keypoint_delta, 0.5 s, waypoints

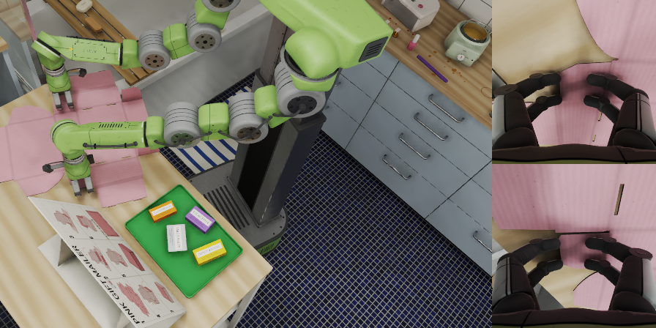R -429 1313 1011, 0 100 0, 35 0 -94, 33, tips 18 -26 131, 18 23 131, -18 23 130, -18 -25 131. L -313 1313 700, 0 100 0, -35 0 94, 34, tips 18 24 131, 18 -26 131, -18 -26 131, -18 23 131. Base. Camera 2157, 13 84 52, 99 -15 0

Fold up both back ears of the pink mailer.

R513450466508502484506496493t500504498i500500500m500500500r500504498 L495448536485496502481501511t500500500i500505499m500505498r500500500
